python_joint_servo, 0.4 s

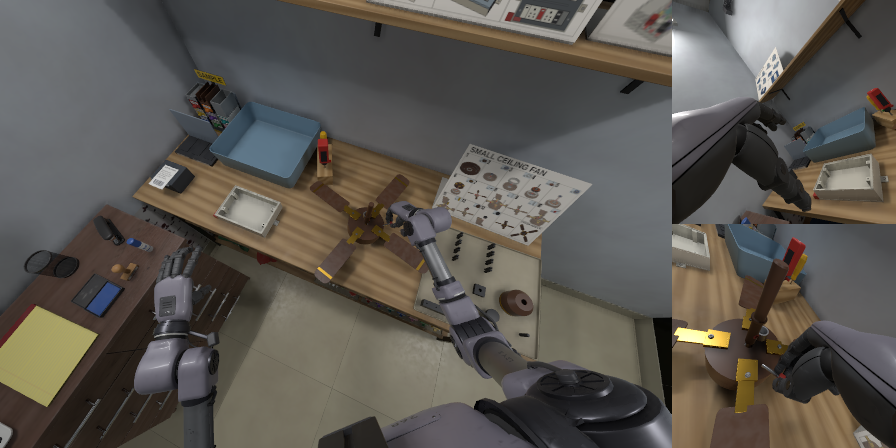R joints 2 17 94 27 -59 -4, 494 -335 118, -1 13 -99, 100 10 1, 6, tips 15 35 124, 21 56 125, 5 57 125, -12 43 56, -28 40 51. L joints -25 17 131 12 -23 4, 448 280 328, 70 -12 -71, -70 12 -71, 96, tips 15 12 123, 26 -105 124, 5 -106 125, -16 -106 122, -40 -102 103. Torso joints 625. Base. Head -18 66. Camera 217 -18 915, 39 -13 -91, -31 -95 0
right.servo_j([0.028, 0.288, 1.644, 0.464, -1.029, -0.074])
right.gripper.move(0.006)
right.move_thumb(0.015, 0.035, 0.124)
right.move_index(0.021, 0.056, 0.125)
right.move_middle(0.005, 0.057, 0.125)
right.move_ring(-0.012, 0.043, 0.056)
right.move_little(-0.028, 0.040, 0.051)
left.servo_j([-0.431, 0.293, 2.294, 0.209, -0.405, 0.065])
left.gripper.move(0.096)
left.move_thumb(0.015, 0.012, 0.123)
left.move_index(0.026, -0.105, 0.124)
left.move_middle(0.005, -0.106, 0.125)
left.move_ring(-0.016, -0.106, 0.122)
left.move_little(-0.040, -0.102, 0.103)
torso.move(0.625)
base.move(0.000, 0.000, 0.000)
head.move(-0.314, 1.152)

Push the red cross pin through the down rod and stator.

right.servo_j([0.110, 0.138, 1.540, 0.178, -0.997, 0.131])
right.gripper.move(0.000)
right.move_thumb(0.016, 0.043, 0.122)
right.move_index(0.021, 0.052, 0.124)
right.move_middle(0.005, 0.054, 0.124)
right.move_little(-0.027, 0.040, 0.051)
left.servo_j([-0.433, 0.295, 2.295, 0.211, -0.404, 0.066])
head.move(-0.312, 1.152)
